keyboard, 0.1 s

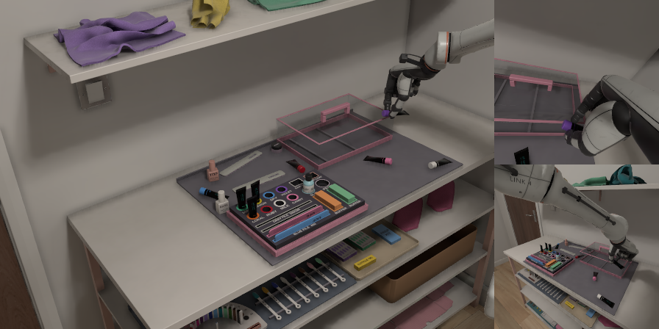R 415 789 1583, -26 96 -3, -18 -2 98, 6, tips 22 45 176, 23 81 178, 9 64 89, -14 60 80, -31 59 72. Base. Camera 931, -2 52 85, 100 5 0

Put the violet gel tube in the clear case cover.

> a4 f1 w18 x6
